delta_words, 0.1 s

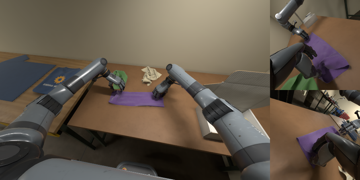R 194 605 461, 2 100 1, -93 2 -37, 26, tips 17 24 123, 25 65 125, 6 67 125, -14 68 121. L -136 560 494, 3 100 -1, -98 3 18, 50, tips 17 -14 123, 27 -80 125, 6 -80 125, -16 -80 121. Base. Head 9 49. Camera 625, 0 75 66, 100 0 0

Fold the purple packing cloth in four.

R left 3 near 2 tipaway 0 close 9t500503500i499493499m500495500r500495500 L right 0t500500500i500500500m500501500r500500500 B500500500
